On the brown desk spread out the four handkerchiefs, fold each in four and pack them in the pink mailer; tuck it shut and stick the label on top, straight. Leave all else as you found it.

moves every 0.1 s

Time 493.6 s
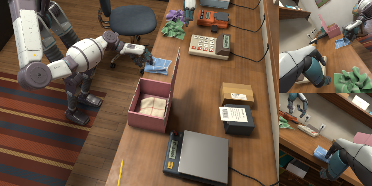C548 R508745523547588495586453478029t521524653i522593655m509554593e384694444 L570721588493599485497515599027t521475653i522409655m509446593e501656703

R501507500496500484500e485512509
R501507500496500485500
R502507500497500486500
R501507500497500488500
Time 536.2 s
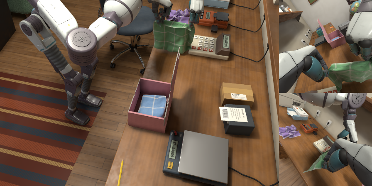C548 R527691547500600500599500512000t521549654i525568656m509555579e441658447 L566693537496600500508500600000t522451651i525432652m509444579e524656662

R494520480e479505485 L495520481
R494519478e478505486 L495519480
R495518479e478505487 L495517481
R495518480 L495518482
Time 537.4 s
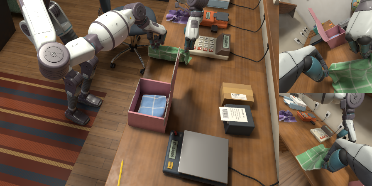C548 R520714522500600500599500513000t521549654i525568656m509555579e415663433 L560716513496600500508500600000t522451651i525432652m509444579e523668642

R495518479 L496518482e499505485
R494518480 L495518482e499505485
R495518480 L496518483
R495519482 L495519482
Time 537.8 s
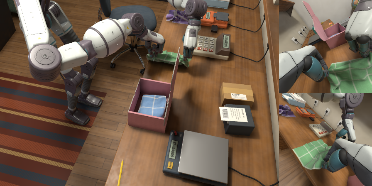C548 R518722513500600500599500513000t521549654i525568656m509555579e407663430 L558724505496600500508500600000t522451651i525432652m509444579e522670635

R495520481 L496519483
R495519481 L496518482
R495519481 L496519483
R495519481 L496519482
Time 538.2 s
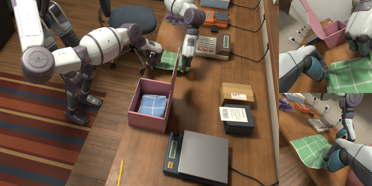C548 R516730505500600500599500513000t521549654i525568656m509555579e400664429 L556732498496600500508500600000t522451651i525432652m509444579e520674628

R495519481 L496519483500500499500
R494518481 L495519482
R495517482e489498496 L496516483
R496513485 L497513486
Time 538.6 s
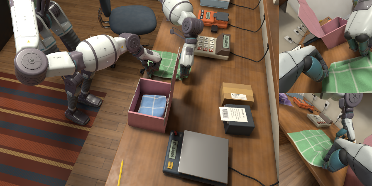C548 R514738497500600500599500513000t521549654i525568656m509555579e395665427 L554740491496600500508500600000t522451651i525432652m509444579e518677620

R497509489 L498509490
R498506494 L499506494
R499503498
R500501499
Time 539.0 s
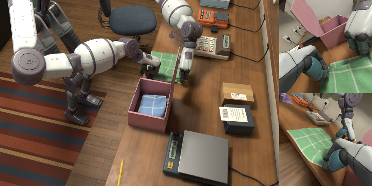C548 R513741494501600500599499513000t521549654i525568656m509555579e393664427 L553742488497600500508500600000t522451651i525432652m509444579e517678617

R500500500 L500500500
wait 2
L500500500
hold
R500501500 L500501500
R499504500501500499500 L500504500501500500500
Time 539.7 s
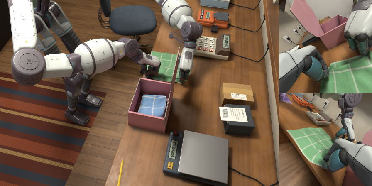C548 R513741494501600500599499513000t521549654i525568656m509555579e393664427 L553742488497600500508500600000t522451651i525432652m509444579e517678617

R499505500 L500505499502500500500
R499503500500500499500 L500503499
R500503500 L500501500
hold
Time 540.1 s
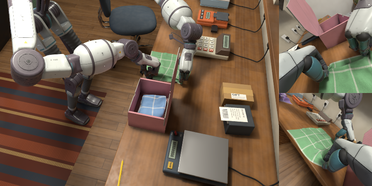C548 R513742494502600500599498513000t521549654i525568656m509555579e392665427 L553744487497600502508498600000t522451651i525432652m509444579e517678616

hold
hold
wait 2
R499502500t502517494i502483493m500500501 L501500499t500493498i500506498m500501501
Rt501510497i501489497m500499506 L501500498500498500500t500499500i500501500m500499504
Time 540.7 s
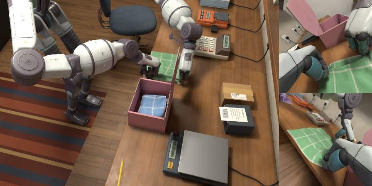C548 R513742494502600500599498513000t520549654i525568656m509555579e392665427 L553744488497600502508498600000t522451651i525432652m509444579e517678616

R498502499t501501499i500498499m500498510 L501500497500496500500t499510502i498491502m499501511
R497501498t501497500i500502500m500500508 L501501497500496500500t499511502i498490502m499501512
R497501499t502499499i500501499m500501508 L501501497500496500500t499510502i498490502
R497501499t502500499i500505499m500500505 L500501497501496500500i499492502m500500504
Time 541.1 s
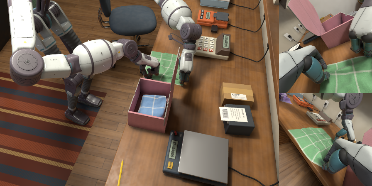C548 R512742494502600500599498513000t520546654i525566655m509555590e391665427 L553743486496600501502499600006t521461653i524424654m508445591e517678616

R498501499t502502499i500504498 L500502497501496500500t500504500i499491501
R498501499t501501500i500505497 L501502497500497500500i499491501
R498501499t500498500i499505498 L501503498500497500500
R498501499t499494501i499505499 L502503498501496500500i499494501
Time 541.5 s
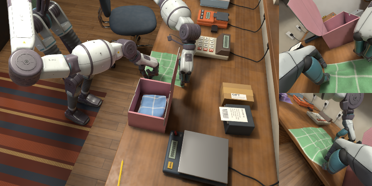C548 R511742494502600500599498513000t522548653i524574653m509554593e390665426 L553743485496600501497499600012t521465653i523418655m508445593e517679615

R498501500t499489501i499507499 L502503498501496500500t500504500i498491500
R498501500t499489500i499504501 L501503497501496500500t500503500i498491500
R498501499t500486500i499504502 L501503497501496499500t500504500i498492500
R498501499t500487500 L501503497500496499500
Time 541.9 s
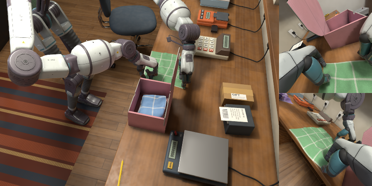C548 R510742494502600500599498513010t521537653i523580654m509554593e389665426 L554743484496600502491498600019t521468653i522412655m508445593e517679615

R498501499t500486500i499505501 L501502498500496500500t501505500i499492500
R498501500t500492500i500502500 L501502498501496500500t501503500
R498501500t500499500i499505500 L501502497501496500500t500505500i498492500
R498501500t500504501i499505500 L501503497501496500500t500507501i498490500
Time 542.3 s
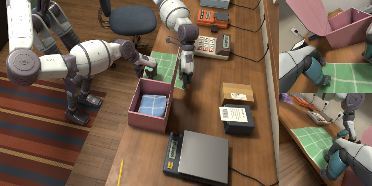C548 R509742494502600500599498513024t521525653i523585655m509554593e388665426 L554743483497600502486498599026t521472653i521406654m508445593e516679614

R498501499 L501503498t500508500i498490499
Rt500503500i500502500 Li499491500
R500501500i500499500 Lt500503500
Li499497500
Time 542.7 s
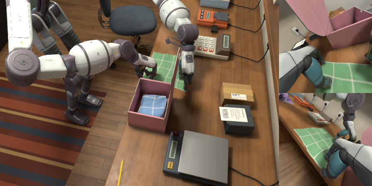C548 R508742494502600500599498513022t521530653i522589655m509554593e388665426 L555743482496600502484498599038t521480653i521398654m508445593e516679614

Ri500498500 Li500499500
Rt500498500 Lt500502500i500496500
R500500500t500495500i500502499 L500500501i500499500
R499499500t500494500i500504499 L500495502500499500500i500500501
R498497500500501499500t500496500 L500487506i500502501
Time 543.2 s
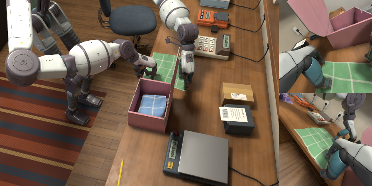C548 R508742494502600500599498513028t521525653i522592654m509554593e388665426 L555742483497600501483498599040t521482653i521397655m508445593e517679615

R497494499501502498500t500499500i500501500 L500478511500499500500t500502500i501502500
R495494500501503497500t500497500i499502500 L499475518499496500500i501502500
R494495501501504496500t500495500i499505500 L497477525499490501500
R493497502501504495500 L496482534499486501500
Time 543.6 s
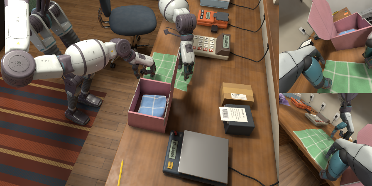C548 R506739494507600501599493508034t521521653i521596654m509554593e384665425 L554732492496600500473499596041t521484653i522400655m508445593e518677624

R494496502502505495500 L495484539498485501500
R494497502502505495500 L492488542498485501500
R494499501501505495500 L490490542498485501500t500501500e494502547
R495499501501504495500 L487494540498486501500t500502500i500499500
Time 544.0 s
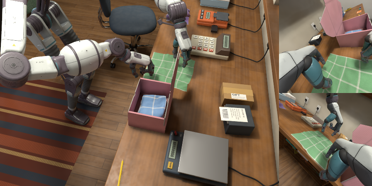C548 R504738494515599503599485501036t521519653i521597654m509554593e378668426 L551727509496600495453502588041t521484653i522400655m508445593e516679645

R496500501501504495500 L485498537498486500500
R498501501501504495500 L482501535497485499500t500501500
R499502501501504495500 L479503535497485499500
R499502501500504496500 L476504536497485498500
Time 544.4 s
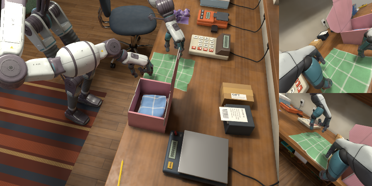C548 R504738495522598504597478494036t521519653i521597654m509554593e373671427 L543727524499599490435507575042t521485653i522399655m508445593e510683662

R499501501500504496500 L474504535497485498500
R499503502500503495500 L473506534497485498500
R498504502501503495500 L473507531497485498500e474512529
R499503502501504495500 L473509526497485498500e475513523
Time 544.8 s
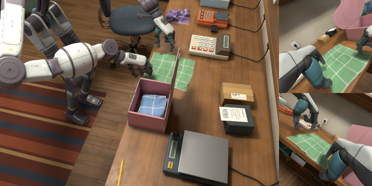C548 R503739495528596503595472489036t521519653i521597654m509554593e370675429 L532729538505599484420513558043t521485653i522399655m508445593e499688676

R499503502500504496500 L475509521497485497500e475515516
R499505502500504495500 L476512515497485496500e474520508
R500505501500504493500 L478513510497486495500
R499507501500504492500 L480519507497486494500
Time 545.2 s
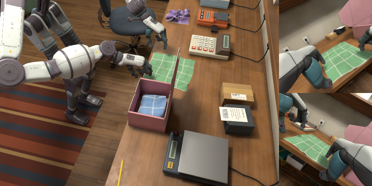C548 R504741496536593502592465484036t521519653i521597654m509554593e367679432 L523733544514597480410521539043t521485653i522399655m508445593e488696682

R500508501500505491500e488517511 L482524505497486492500
R501510501500505491500 L486527503497489492500
R501512502500504492500 L492528501498493493500
R501511501499502493500 L497524500499496494500e485512497
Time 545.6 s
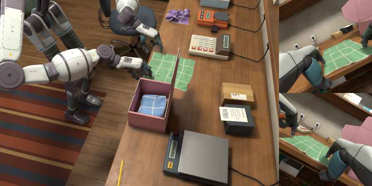C548 R504744496547588499586454478036t521519653i521597654m509554593e362687437 L519743545527594478408532525043t521485653i522399655m508445593e476706681

R500509501499501495500 L499518500499498496500
R500505500499501497500 L500511500
L500505500
hold
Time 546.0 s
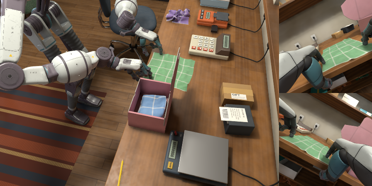C548 R505746496550586498584450478036t521519653i521597654m509554593e360690440 L519747545529593478409534524043t521485653i522399655m508445593e473707681

R500501500
hold
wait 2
R500501500 L500501500
R500502500 L500502500
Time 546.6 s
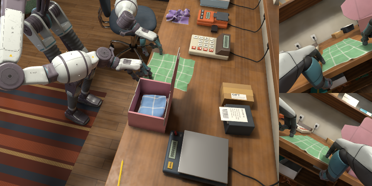C548 R505746496550586498584450478036t521519653i521597654m509554593e360690440 L519747545529593478409534524043t521485653i522399655m508445593e473707681

R500503500 L500503500
R500503500 L500503500
R500499500 L500500500
hold
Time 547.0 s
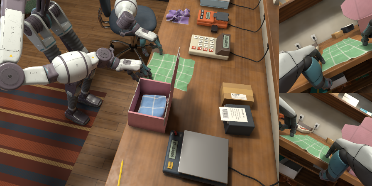C548 R505747496550586498584450478036t521519653i521598654m509554593e360690440 L519748545530593478409534524043t521485653i522398655m508445593e473708681

hold
hold
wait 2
Li500500499
R500502500
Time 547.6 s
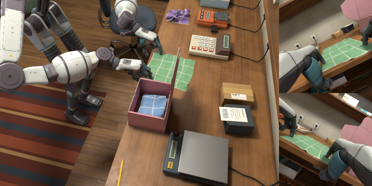C548 R505747496550586498584450478036t521519653i521598654m509554593e360690440 L519748545529593478409534524043t521485653i522399654m508445593e473708681

R500503500
R500503500
R500502500 Li500500501
R500500500i500499501
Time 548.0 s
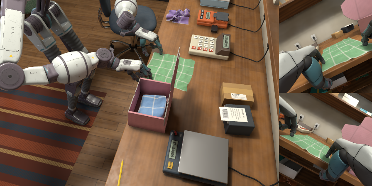C548 R505748496550586497584450478036t521519653i521598654m509554593e360691441 L519748545529593478409534524043t521485653i521398655m508445593e473708681

hold
hold
Ri501499500
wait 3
R499502501500500499500 L498501501500500498500
R498503501499500498500t500502500i500497500 L496502501499500496500t500496500i500503500m500500499
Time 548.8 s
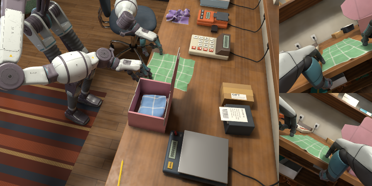C548 R505747496551586497584450478036t521519653i522598655m509554593e359691441 L519748546530593478409535524043t521485653i522398655m508445593e473708681

R496503501499500496500t500503500 L493503501498500493500t500499500i500501500m500501500
R496504501499500494500t501506499i501492499m500500497 L493504502498501491500t500496500i500504500
R496504501499500494500t501507499i501491499m500500496 L493505502498500490500t500498500i500502500
R497504501498500494500t500504500i500493499m500499496 L494505502497500490500t500493499i500507499m500500497
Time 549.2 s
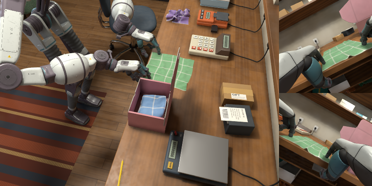C548 R503748496557582496580443479030t522525652i522595654m509554590e355694444 L517749546541588475414546523038t522482653i521400655m508446593e468710683

R498504501498500494500t500503500i501494499m500500497 L495504501497500490500t500499500i500502500m500499500
R497504501499500494500i501494500m500501497 L496504501498500490500t500497500i500504500e491503502
R497504501499500494500t500502500i501494500 L495504500498500489500e492503501
R497504500498500494500i500494500 L495504501497500489500t500492499i501510499m500500498
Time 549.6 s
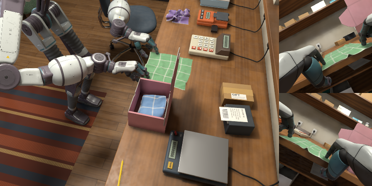C548 R503748497565576494574436480026t522527653i522593654m509555586e351697447 L515750547553580472422559521033t521478653i521404655m508445592e464711684

R497504500498500494500t500496501i500499500m500500506 L495505501497500490500t500499500i500502500m500500501
R497504501499500494500 L496504501498500491500t500498500i500504500m500500501
R498504501499500495500i500499500 L497504501498500492500t500502500i500501500
R499503501499500497500 L498503501498500494500
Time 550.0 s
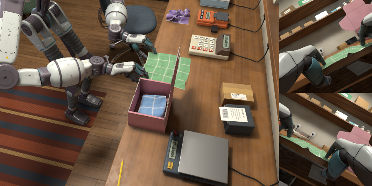C548 R502749497571570492568429482030t522524653i522595655m509555592e348700451 L514751547563571469431570518029t521475653i522406655m508445593e460713684

R499502501i500497500
R499501500i500496500 L500501500500500499500i500502500
hold
Ri501495500 Li500503500
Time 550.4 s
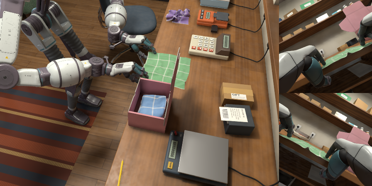C548 R501749497572569492568428483031t522524653i521595655m509555592e347700452 L513751547565569468433572518030t521476653i522406655m508445593e459713684

Ri501494500
R500500500
L500500500i500504500
Ri500494499
hold
R500501500
R500501500500500500500 Li500504499
Ri500495499
